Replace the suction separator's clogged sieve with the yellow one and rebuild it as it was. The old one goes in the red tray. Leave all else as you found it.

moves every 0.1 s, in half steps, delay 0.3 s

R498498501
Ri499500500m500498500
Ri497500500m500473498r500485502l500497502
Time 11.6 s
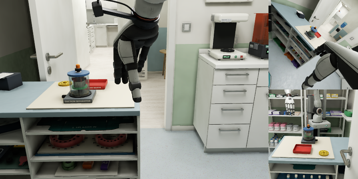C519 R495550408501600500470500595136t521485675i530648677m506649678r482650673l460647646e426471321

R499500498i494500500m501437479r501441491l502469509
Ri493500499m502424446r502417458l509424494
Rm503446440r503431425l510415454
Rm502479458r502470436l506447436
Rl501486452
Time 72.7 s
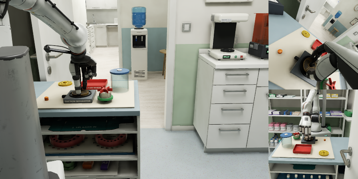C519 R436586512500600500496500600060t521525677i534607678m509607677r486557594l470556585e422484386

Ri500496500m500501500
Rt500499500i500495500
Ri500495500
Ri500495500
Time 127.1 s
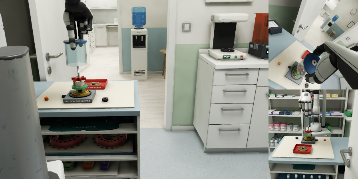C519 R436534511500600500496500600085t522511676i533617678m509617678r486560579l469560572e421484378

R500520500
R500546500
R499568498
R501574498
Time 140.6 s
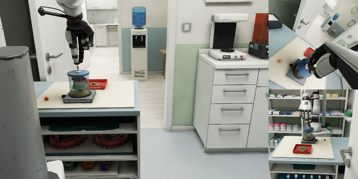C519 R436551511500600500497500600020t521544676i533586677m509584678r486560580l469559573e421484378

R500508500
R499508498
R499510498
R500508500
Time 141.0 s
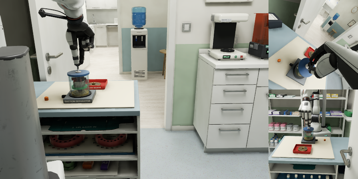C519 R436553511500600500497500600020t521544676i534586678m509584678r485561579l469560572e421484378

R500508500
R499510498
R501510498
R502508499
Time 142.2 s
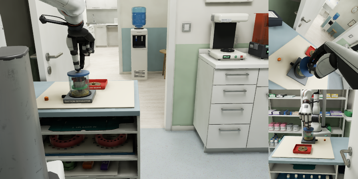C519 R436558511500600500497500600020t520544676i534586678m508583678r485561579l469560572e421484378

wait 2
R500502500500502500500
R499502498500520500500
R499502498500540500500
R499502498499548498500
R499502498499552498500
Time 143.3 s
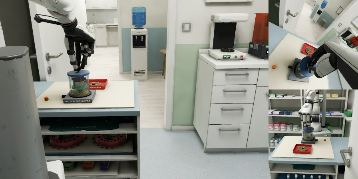C519 R436558511499600500530500595020t521544676i534586678m508584678r485561579l469560572e421484376

R501502502499568496500
R501502502499540496500
hold
Rt503512497
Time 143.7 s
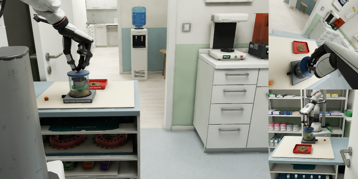C519 R436558511499600500571501571020t520544676i534586678m508584678r485561579l469560572e421484381

hold
Rt502507498i499497499m500497499
R501500502t500501500i500499500m500499500
R500500500500486500500t500499500i500501500m500501500
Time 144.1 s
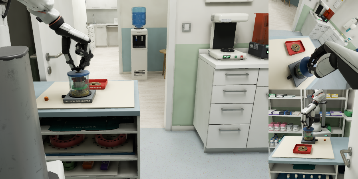C519 R436558511500600500582500557020t520544677i534586678m508584678r485561579l469560572e421484386

R500500500500454500500t500499500i500502500m500502500
R500500500501432502500t500498500i500503500m500503500
R501498498501432502500t500498500i500503500m500503500
R501496498502440501500t500494500i500507500m500511500r500498503l501498503
R502496499503444503500t501492500i500510500m500512500r501496505l500498504
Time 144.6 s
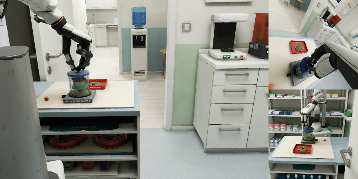C519 R436558511500600499567501574024t520542677i534588678m508585678r485561579l469560572e421484383

R502498499503448503500t501494500r500497509l501497508
R502498499502450501500r500499506l500499505
R502498499502450501500t501500500r500500504l501500504
R500500506502464501500r500500503l501500502
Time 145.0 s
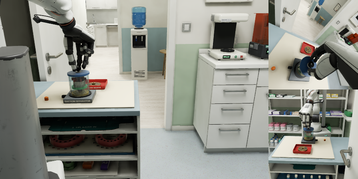C519 R436558511500600499527501596041t520535677i534597678m509597678r486558584l469557576e421484377

R498506517r500500503l501500502
R488508524501498502500r500500503l500500502
R471504524501500502500r500500503l500500502
R467502530
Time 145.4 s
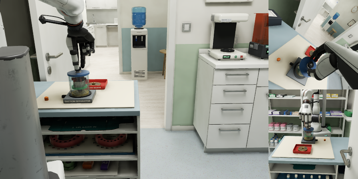C519 R436558512501600500496500600044t521534677i534599678m508599678r486557590l469556582e421484379

R480502541t502508499l501499501
R504500546t501510499l501499501
R532500541t498511498
R546500519t495508499
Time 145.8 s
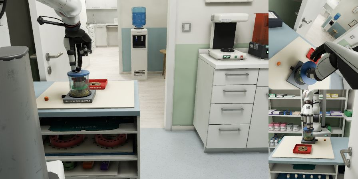C519 R431559518500600499496501600052t523526678i534599678m508599678r486557593l469556584e422484384

R551500490t493503499
R539498467t494498500
R514498453t497496500
R491498453t499495501
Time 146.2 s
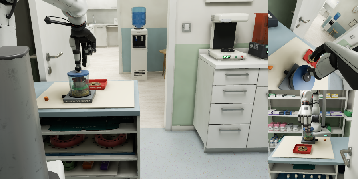C519 R437559524500600499496501600038t523540676i534599678m508599678r486557594l470555585e423485392

R472498464t501494501
R458500484t504493502
R452500505t507496501
R462500527t509501501
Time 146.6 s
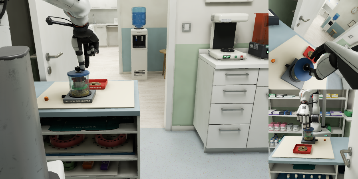C519 R439559516500600501496499600040t516538675i534599678m508599678r486557594l470555585e422484384

R479500545t507506500
R505500548t504509499
R530500542t500511499
R545498519t496509499
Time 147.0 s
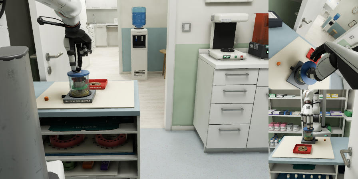C519 R431559518500600500496500600052t523526678i534599678m508599678r486557594l470555585e422484383

R552500492t492503499
R539500469t492498499
R519500454t493494500
R491500453t496491501
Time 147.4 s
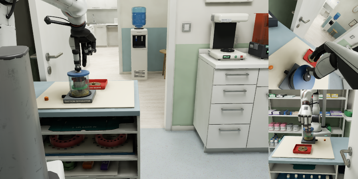C519 R437559524500600500496500600037t527541676i534599678m508599678r486557594l470555585e423485391

R471500460t499491502
R458500482t503491502
R452500507t505495501
R462500529t507499501
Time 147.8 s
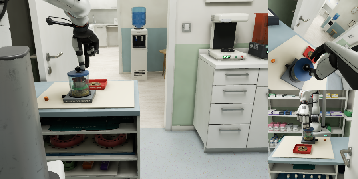C519 R439559516500600501496499600041t516537675i534599678m508599678r486557594l470555585e422484384

R479500543t507505500
R504500546t505509500
R530500542t501513499
R547498520t496511498
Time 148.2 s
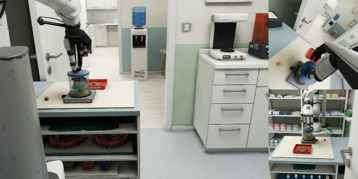C519 R431560518500600500496500600055t521523678i534599678m508599678r486557594l470555585e422484383

R554498494t490509498
R542498470t489501499
R519500454t492495501
R491500453t495493501
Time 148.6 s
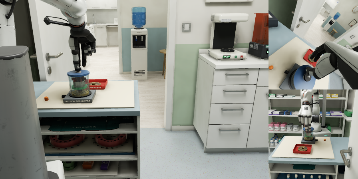C519 R436560524500600500497500600038t528540676i534599678m508599678r486557594l470555585e423485391

R471500462t499491502
R458500482t502491502
R452500507t506494502
R462500529t508499501
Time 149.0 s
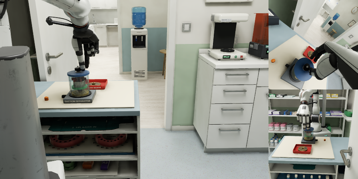C519 R439560516500600501496499600039t515539675i534599678m508599678r486557594l470555585e422484384

R479500545t508504500
R505500548t505509499
R530500542t501512498
R547498520t496511498
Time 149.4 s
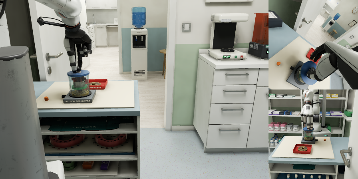C519 R431560518500600500496500600054t521524678i534599678m508599678r486557594l470555585e422484383

R554498494t491508499
R542496470t489501500
R517500454t492495501
R491500453t495493501
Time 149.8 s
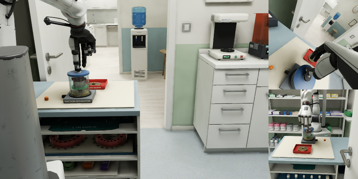C519 R436560524500600500497500600038t528540675i534599678m508599678r486557594l470555585e423485391

R471500462t499491501
R469500477t502491501
Rt506494501
Rt507498501
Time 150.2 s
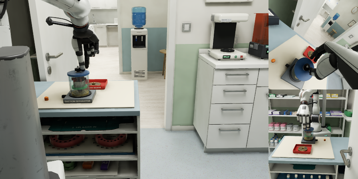C519 R439560516500600501496499600039t515539675i534599678m508599678r486557594l470555585e422484384

Rt505500501
R500498500
Rt502502500
R501498496i500497500m500497500
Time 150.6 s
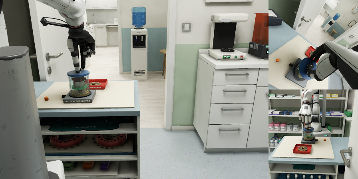C519 R436560514500600500496500600047t520530677i534599678m508599678r486557594l470555585e421484381

R500496485t500506499i499499500m500498499
R500494477500496500500t500510498i499497499m500497499r500500497l500501497
R502496483500476500500t500513498i499495499m500495499r500500496l501500496
R500500494498456501500t500511498m500495499r500500496l501501496
R501500502499448502500t499497501i501502501m500501501r500500503l500499503
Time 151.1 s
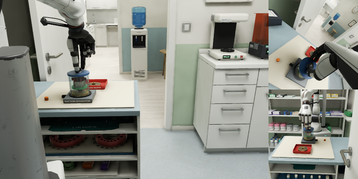C519 R436560513500600500496500600043t522533677i534597678m508597678r486557594l470555585e421484380

R501498502501446502500t499492502i501503501r500500503l500500503
R502498501501438502500t499491502r500500503
R500500500499434502500t500497500l500500501
R500502500499430502500
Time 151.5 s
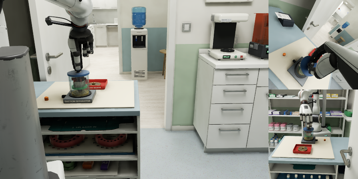C519 R436559511501600500470500595028t522544675i533594677m508593677r486557590l470556581e422484383

R502500499499420502500t500501500
R502500499499418502500
R501502502499440502500
R500502500497476503500
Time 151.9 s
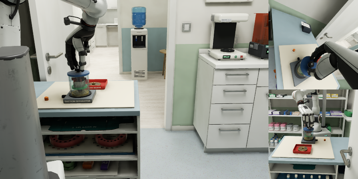C519 R436559511501600501427500569038t521536676i534596678m508596678r486557593l470555584e427485396

R499498498496494501500
hold
hold
R499500498t500501500i500499500m500499500
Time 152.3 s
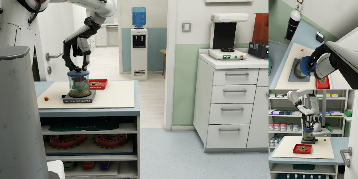C519 R436559511500600501405500533038t521537677i534596678m508596678r486557593l470555585e432489409

Rt500505500i500495500m500495500
Rt500505500
Rt500505500i500495500m500495500
Rt500505500i500495500m501495500
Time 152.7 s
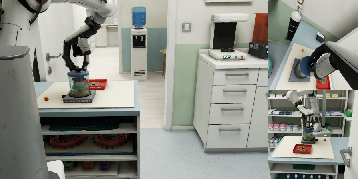C519 R436559511500600500405500532037t521537677i534595678m508595678r486557593l470555585e432489410

Rt500504500i500495500m501495500
Rt500499500i500495500m500495500
Rt500502499i500499499m500499499
Rt501509498i499497499m499497498r500500498l501500498
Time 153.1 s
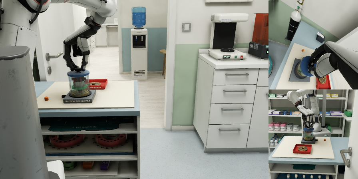C519 R436559511500600500405500532024t521543677i534589678m509588678r486557593l470555585e432489410

Rt501515496i499495498m500495497r500500496l501501496
R499498498500502500500t501517495i499493498m500493497r500500496
R499498498500522500500t501515496r500500496l501501496
R499498498500550500500r500500496l501501497
R499498498502566499500r500500496l501501497
